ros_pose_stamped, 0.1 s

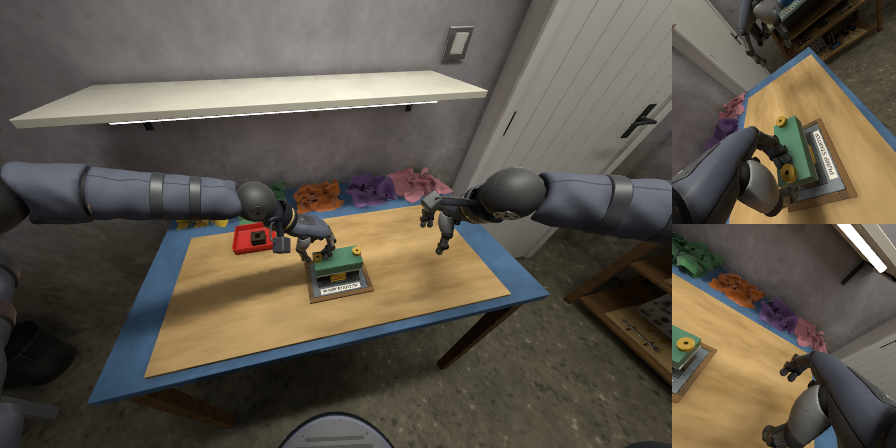R 492 -243 185, 0 1 -100, 100 0 0, 70, tips 15 4 124, 24 89 125, 6 89 125, -10 40 66, -21 39 60. L 492 34 119, 0 0 -100, -39 92 0, 29, tips 15 -24 124, 24 -68 125, 6 -69 125, -10 -40 64, -22 -39 56. Base. Head -2 43. Camera 133 -2 567, 73 -2 -69, -3 -100 0
right_pose: {position: {x: 0.4915, y: -0.2435, z: 0.1852}, orientation: {x: -0.707, y: -0.708, z: -0.003, w: 0.001}}
right_gripper: {position: 0.0701}
right_thumb: {thumb_x: 0.0149, thumb_y: 0.0039, thumb_z: 0.1240}
right_index: {index_x: 0.0241, index_y: 0.0892, index_z: 0.1253}
right_middle: {middle_x: 0.0063, middle_y: 0.0890, middle_z: 0.1252}
right_ring: {ring_x: -0.0098, ring_y: 0.0402, ring_z: 0.0659}
right_little: {little_x: -0.0211, little_y: 0.0390, little_z: 0.0597}
left_pose: {position: {x: 0.4919, y: 0.0340, z: 0.1192}, orientation: {x: -0.199, y: 0.980, z: 0.002, w: 0.000}}
left_gripper: {position: 0.0291}
left_thumb: {thumb_x: 0.0149, thumb_y: -0.0244, thumb_z: 0.1241}
left_index: {index_x: 0.0238, index_y: -0.0684, index_z: 0.1254}
left_middle: {middle_x: 0.0059, middle_y: -0.0685, middle_z: 0.1251}
left_ring: {ring_x: -0.0098, ring_y: -0.0405, ring_z: 0.0641}
left_little: {little_x: -0.0218, little_y: -0.0395, little_z: 0.0563}
base: {forward: 0.0000, left: 0.0000, turn_left: 0.000}
head: {pan: -0.033, tilt: 0.755}

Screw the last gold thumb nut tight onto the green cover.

right_pose: {position: {x: 0.4913, y: -0.2441, z: 0.1849}, orientation: {x: -0.707, y: -0.708, z: -0.004, w: 0.001}}
right_gripper: {position: 0.0702}
right_thumb: {thumb_x: 0.0148, thumb_y: 0.0044, thumb_z: 0.1238}
right_index: {index_x: 0.0240, index_y: 0.0887, index_z: 0.1252}
right_middle: {middle_x: 0.0063, middle_y: 0.0892, middle_z: 0.1253}
right_ring: {ring_x: -0.0099, ring_y: 0.0402, ring_z: 0.0659}
right_little: {little_x: -0.0216, little_y: 0.0388, little_z: 0.0597}
left_pose: {position: {x: 0.4910, y: 0.0333, z: 0.1194}, orientation: {x: -0.316, y: 0.949, z: 0.002, w: 0.000}}
left_thumb: {thumb_x: 0.0143, thumb_y: -0.0244, thumb_z: 0.1239}
left_index: {index_x: 0.0238, index_y: -0.0678, index_z: 0.1255}
left_middle: {middle_x: 0.0059, middle_y: -0.0679, middle_z: 0.1251}
left_ring: {ring_x: -0.0098, ring_y: -0.0406, ring_z: 0.0655}
left_little: {little_x: -0.0217, little_y: -0.0395, little_z: 0.0571}
